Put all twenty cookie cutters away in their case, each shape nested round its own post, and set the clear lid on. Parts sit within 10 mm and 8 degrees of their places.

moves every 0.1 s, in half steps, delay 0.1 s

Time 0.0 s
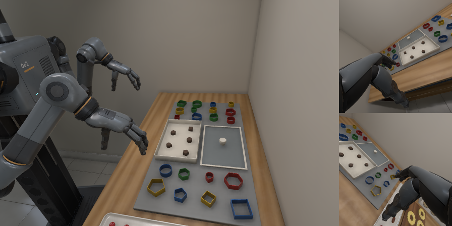C532 R461592354500600500600500500096t517487622i529606624m506607625r482607621e371600333 L441593460499600499400499499096t517513622i529394623m506393625r482393621e369616478

hold
B505500496
B517500486
B532499472
R510506497 B544498460
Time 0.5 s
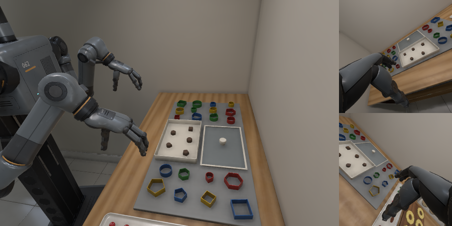C532 R463591351501600500600499497096t517487622i529606624m506607625r482607621e372600333 L445592457500600499400500502096t517513622i529394623m506393625r482393621e373616478

B552498454
L506502495 B554498454
B550498457
B541498463
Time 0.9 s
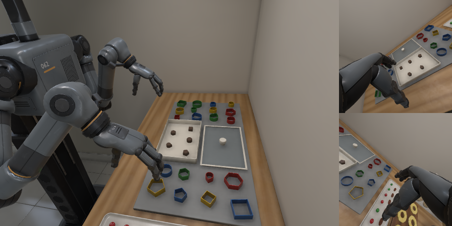C532 R474593332500600500599500484096t517487622i529606623m506607625r482607621e380600328 L472593440499600500401499516096t517513622i529394623m506393625r482393621e400616471

B528499477
B513500491
R494496505 L492496506
L491496507
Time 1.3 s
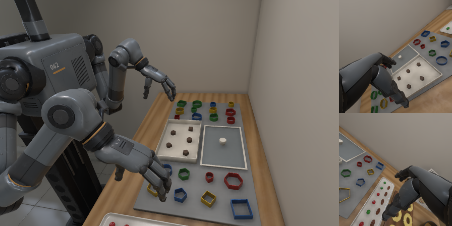C532 R478593323499600500597501477096t517487622i529606623m506607625r482607621e384600324 L482593430499600500402499522096t517513622i529394623m506393625r482393621e416616465

hold
hold
hold
R502504499 L502504499
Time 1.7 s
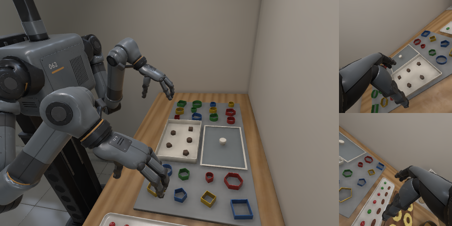C532 R477592324500600500597500478096t517487622i529606623m506607625r482607621e384600324 L481593432499600500402499522096t517513622i529394623m506393625r482393621e415616466

R497514502e500516500 L497516502e500516500
R497530502e500534500 L497532502e502534499
R500542500e502542499 L500540500e502542499
R503540498e502540499 L503538498e503540498
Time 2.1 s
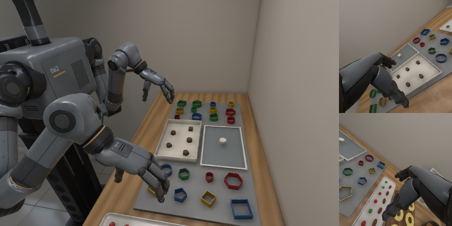C532 R477597324500600500597500478096t517487622i529606623m506607625r482607621e384604324 L480598432499600500402499522096t517513622i529394623m506393625r482393621e414620466

R502528499e502530499 L502528499e503530498
R498510501e503514500 L498512501e502514499
hold
hold
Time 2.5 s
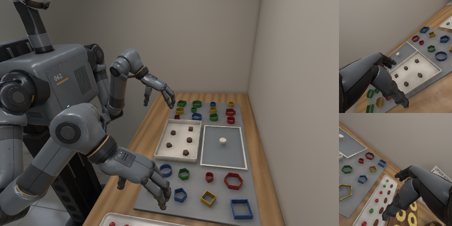C532 R477602324500600500597500478096t517487622i529606623m506607625r482607621e384610324 L481603431499600500402499522096t517513622i529394623m506393625r482393621e415626465

R501502502
hold
hold
Lr500502501
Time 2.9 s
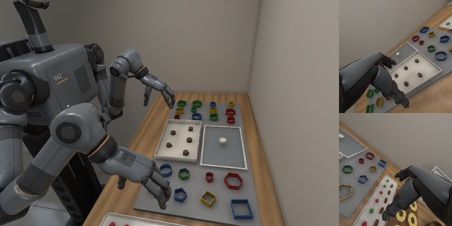C532 R477602324500600500597500478096t517487622i529606623m506607625r482607621e384610324 L481603431499600500402499522096t517513622i529394623m506393625r482393621e415626466

Lr502525501
Lr505554485
Lr504558459
Lr502537448
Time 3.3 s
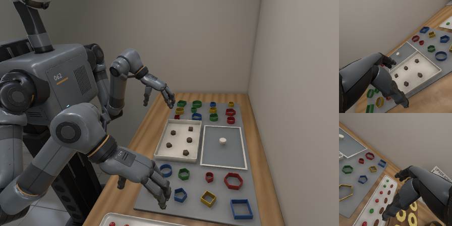C532 R477602324500600500597500478096t517487622i529606623m506607625r482607621e384610324 L481603432499600500402499522096t517513622i529394623m506393625r486436614e415626466

hold
hold
Lr500500495
hold
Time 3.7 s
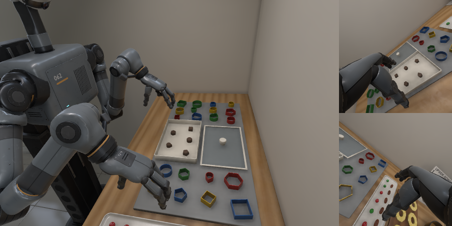C532 R477602324500600500597500478096t517487622i529606623m506607625r482607621e384610324 L481603432499600500402499522096t517513622i529394623m506393625r487460569e415626466

Rr500498500
Rr502475501
Rr505446485
Rr504442459
Rr502463447
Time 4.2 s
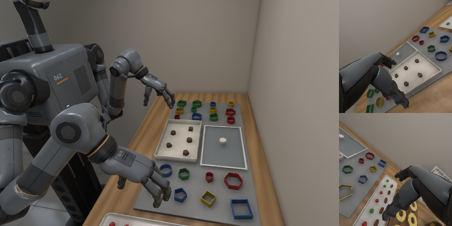C532 R477602324500600500597500478096t517487622i529606623m506607625r485577620e384610324 L481603432499600500402499522096t517513622i529394623m506393625r487459567e415626466

Rr500487467
hold
Rr500500495
R503502500t500503501i500497501m500497500 L501502504t500497501i500503501m500503500
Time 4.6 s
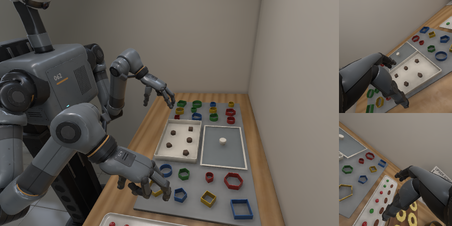C532 R477602324500600500597500478096t517487622i529606623m506607625r487539571e384610324 L481603432499600500402499522096t517513622i529394623m506393625r487460567e415626466

R512508506500498500500t500508502i499492501m500491500 L507510515t500491502i499508501m500509500e503504526
R527518515500494500500t500512502i499489501m500488500 L515524529500498500500t500488502i499511501m500512500e499508547
R551530529500492500500t500510501i499488500m500488500 L527542553500496500500t500490501i499512500m500512500e478510553
R568544538500490500500t500511500i499489500m500488500 L534556572500496500500t500489500i499511500m500512500e467510572
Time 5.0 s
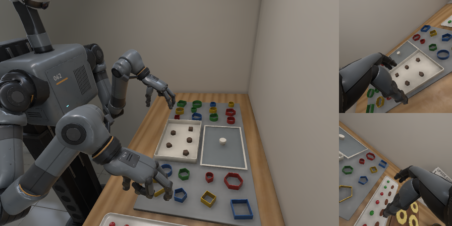C532 R480604326500600500598500480086t517495624i528597625m506599625r487540567e386610324 L482606435499600500402499521086t517505624i528403625m506402625r487460567e415627471

R573548541500488500500t500509500i500496500m500494500 L538562580500496500500t500491500i499511500m500512500e472506601
R573548541500488500500t500503500i500495500m500495500 L538564580500496500500t500490500i499512500m500512500e474498609
R572548540500488497500t500503500m500497500 L536562578499496498500t500490500i500504500m500505500e466494580
R572548540500488497500t500500499i500500499m500499500 L537562576499496498500i500504500m500505500e462494548
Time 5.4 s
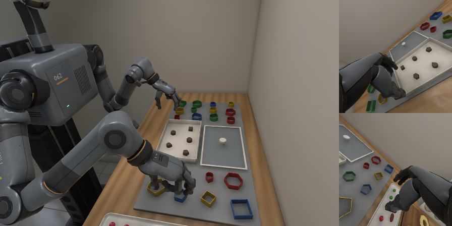C532 R496615334499600500599501488066t517506624i527588625m506588625r487540567e395610327 L491619451498600500402499518059t517493624i527417625m506417625r487460567e409628490

R571550538502488499500t500505500i500499500m500498500r500500498 L533558568502496499500t500499500r500500499
R573548537500488497500t500502500r500500499 L529554559502496499500r500501500
R568546535500488497500t500503500i500496500m500497500 L522546547t500500499
R559538533499490498500t499500500i500499500m500499500r500500501 L514534530500498500500t500494499i500503499m500503499r500500499
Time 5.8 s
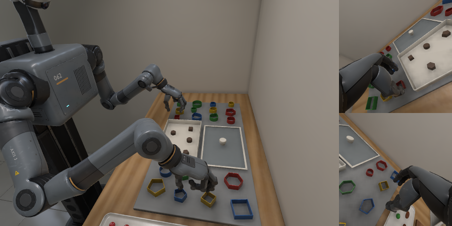C532 R512626342499600500600501497060t517509624i527586625m506585625r487540566e406609331 L498632466499600500401499515049t517487624i526421625m506421625r487460566e403627499

R543528525500494500500 L507522515t500498500i500501500m500500499r500499500
R527518515502496499500t500499500m500501500 L502514506t500499500m500499500
R512508506 L500508500r500500501
R505502503 L499504498
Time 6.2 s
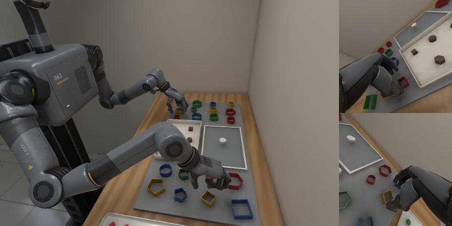C532 R522632347499600500600501503059t516509624i527584625m506584625r487540567e413608335 L500638471499600500401499515046t517485624i526422625m506422624r487459566e400626500

hold
hold
R500500503 L498502501i500501500
L497506502t500495500i500505500m500505500
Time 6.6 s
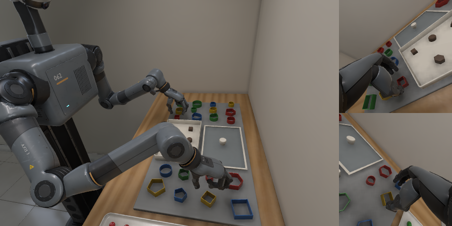C532 R523632348499600500600501503059t517509624i527584625m506585625r487540567e414608335 L500638471499600500401499514046t517484623i526422625m506421624r487460567e400626500

L496510501499500498500
L496518501i499505500m500505500
L498524501t500496500i499505500m500505500
L500526500i499506500m500505500
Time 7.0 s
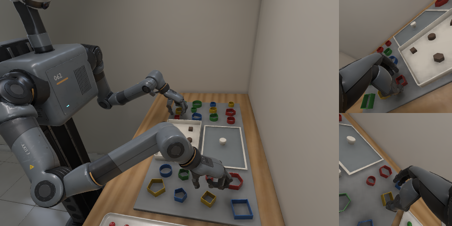C532 R523632348499600500600501503059t517509624i527584625m506585625r487540567e413608335 L499641471499600499401499514037t517480623i526427625m506426624r487460567e398626500

L500522500t500496500i499506500m500505500
L500514500t500496500i499506500m500505500
L500508500t500496500i499506500m500505500
Lt500501500i500501500m500505500
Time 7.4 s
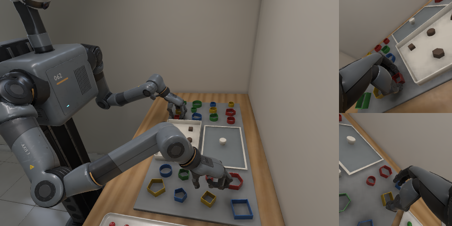C532 R523632348499600500600501503059t517509624i527584625m506585625r487540567e413608335 L499645471499600499401500514026t517476624i525434625m506432624r487460567e396626500

Lt500497499i500503499m500501499
Lt501491498i500504498m500501499r500500498
R500500500 Lt501486497i500506498m500503498r500500497
Rt500502500i500497500m500497500 L500498500r500500497
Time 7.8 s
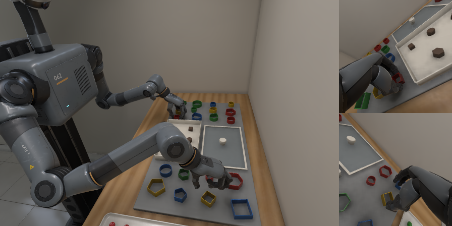C532 R523632348499600500600501503059t517509624i527584625m506585625r487540567e413608335 L499646471499600499401499514025t517476623i525436625m506434624r487460567e396626500

R501500504t500504500i500495500m500495500 L500490500i499507499m500504499r500500497
R503502510t500504500i500495500m500495500 L500478500t501489498r500500497
R503502520500502500500t500504500i500496500m500496500 L500466500i499507498r500500497
R505504529500504500500t500504500 L502458499
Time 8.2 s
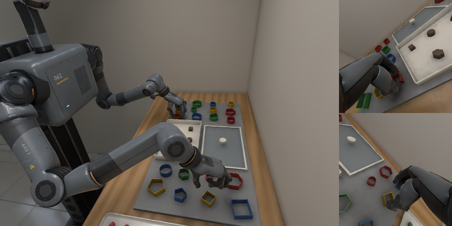C532 R523633349499600500600501503052t517512624i527580625m506581625r487540567e414608336 L499643471499600499401500514023t517475623i525435625m506434624r487460562e396626500

R506504531499504498500i500498500m500498500 L507462489r500500497
R506504531500504500500t500501500i500499500m500499500 L514474476
R506504531500506500500t500502500i500498500m500498500 L528486455500502500500
R508504529t500501500i500501500m500500499 L540494438r500499498
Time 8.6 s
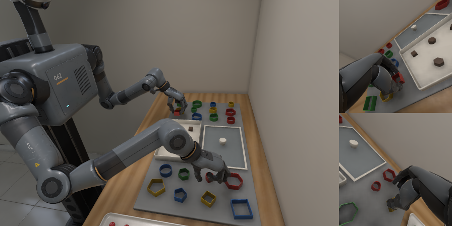C532 R524633356500600500600500500046t517515624i526578625m506578625r487540567e416609339 L501636468500600499401500514023t517475623i525436625m506434624r487460559e402627499

R506506531500504500500i500501500m500501500 L544498430501502502500
R505506529500504500500i500501500m500501500 L543500428
R505506529500504500500 L539502433r500499499e551494478
R505506526500504500500 L533504446e544492491
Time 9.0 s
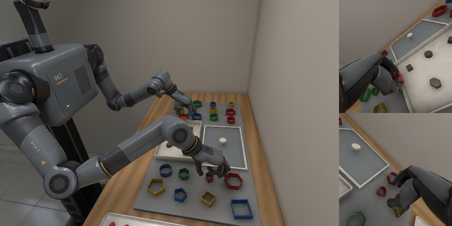C532 R526635362500600500600500497046t517516624i526578625m506578624r487540567e418610343 L510635454498600500401498516023t517475623i525436625m506434624r487459557e415627492

R503508520 L526510462e531492504
R503512513500502500500 L517516474499502498500e517494505
R502512506 L509516485
R500510503 L502514493
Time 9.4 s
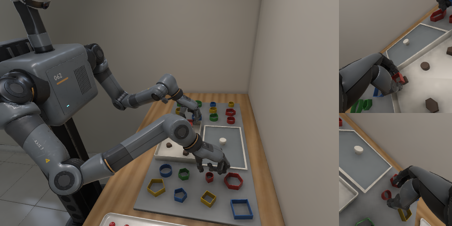C532 R527637367500600500600500494046t517516624i526578625m506578624r487540567e419610345 L516638444499600500401499516023t517475623i525436625m506434624r487458556e423625491

R498508501 L499510498
L498506501
R500502500
L500502500
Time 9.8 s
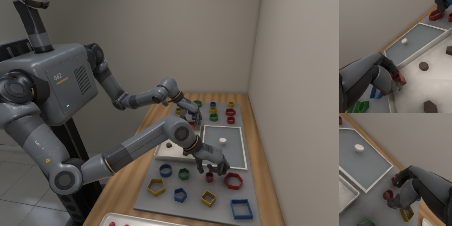C532 R527638367500600500600500494046t517516624i526578625m506578624r487540567e418611346 L516640443499600500401499517023t517475623i525436625m506434624r487458556e422625491

hold
hold
R497504502t500503500i500497500m500497500 L500500500500498500500
R495512504498502501500t500505500i500495500m500495500 L502502499
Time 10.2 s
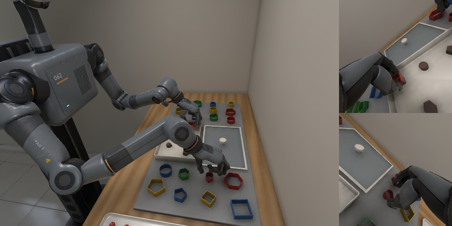C532 R527639367500600500600500494046t517516624i526578625m506578624r487540567e418611346 L516640443499600500401499517023t517475623i525436625m506434624r487458556e422625491

R497520502 L500508497
R498524501t500505500i500495500m500495500 L500512500
R500524500t500504500i500495500m500495500 L498514501
R500522500t500504500i500495500m500495500 L498512501
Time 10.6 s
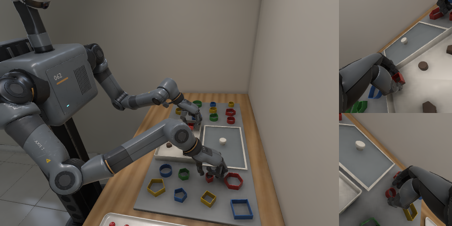C532 R526642368499600499600501493035t517521624i526573625m506573624r487540567e418612346 L516642443499600500401499516023t517475623i525436625m506434624r487458556e421625491

R500514500t500505500i500495500m500495500 L500508500t502488497m500505498r500499500
R500506500t500505500i500495500m500495500 L500504500
R500502500t500502500i500495500m500495500 L500502500
Ri500499500m500499500
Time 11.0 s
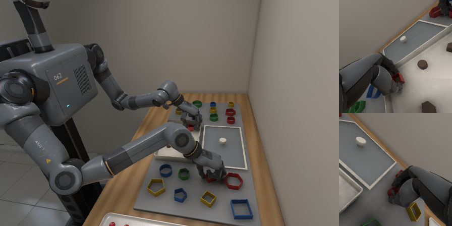C532 R526646368499600499600501493025t517525624i525567625m506566625r487540567e417612347 L516644443499600500401499516023t517475623i525436625m506434624r486457556e421625491

Rt500506498i500498499m500499499r500500499
Rt501511497i500496498m500497498r500500497
R498500501t501513497i500494498m500495498 Lt501491498i500505499m500503499
R500490500r500500497 L500502500t500497500i500502500m500501500
R500480500r500500497 L500504500t500501500i500499500m500499500
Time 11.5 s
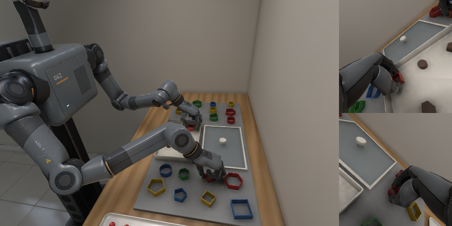C532 R526646368499600499600501493023t517527623i525566624m506566624r487540564e417612347 L516644443499600500401499516023t517475623i525435625m506434624r486457556e421625491

R500466500r500500497 L500506500t500501500i500499500m500499500
R498458501r500500497 Lt500502500i500498500m500498500
R495460507500494500500 L498498501t500502500i500498500m500497500
R490474510500486500500r500501497 L498492501t500505500i501493500m500493500r500501502
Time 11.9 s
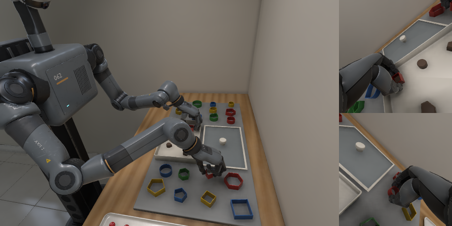C532 R526639368499600499600501493022t517527623i525566624m506565624r487540561e418611346 L516645443499600500401499516027t517477624i525434625m506433624r486457556e420625491

R483486521500476500500 L500476500t500510500i501487500m500488500r500501505
R475494530500468500500 L503462500500498500500t500511500i501486500m500486500r500501505
R472498532500464500500r500501499 L504460505500494500500t500507500r500501505
R472500532501464502500 L509468511500488500500m500496500r500501505
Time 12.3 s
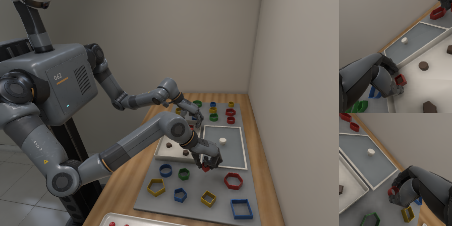C532 R523635372500600499599500510022t517527623i525566624m506565624r487541558e417611344 L516640443499600500401499515048t517486624i526421625m506421624r487458561e422625491

R473500534501464502500 L520482522500478500500r500501504
R473498534501462502500 L528492532500468500500m500501500r500501503
R473500534501464502500 L530498535500464500500
R473500534502464499500 L530500535500464500500e524492501
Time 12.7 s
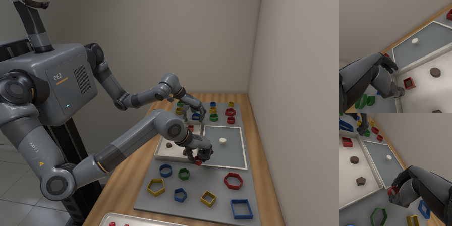C532 R517635380499600499593501538022t517527623i525566624m506565624r487542557e415611341 L520635448499600499400499499055t517489624i527417625m506417624r487460566e425624488

R470500534502464499500 L530498535500464500500e528490506
R470500534501464502500 L530498538502464499500e529488505
R473500534501462502500 L530498535502464499500e527488499
R475500533500462500500 L530500535500464500500
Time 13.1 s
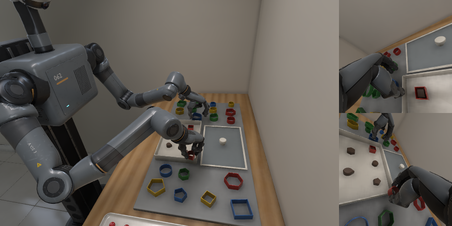C532 R511635387500600500579500562022t517527623i525566624m506565624r487542557e414611340 L527635456499600499404499472055t517489624i527417625m506418624r487460567e431622488

R472500532500464500500 L530500535500464500500
R472500532501464502500 L529500536502464499500
R473498534501464502500 L530500535502464499500
R473498534500464500500 L530500535500464500500
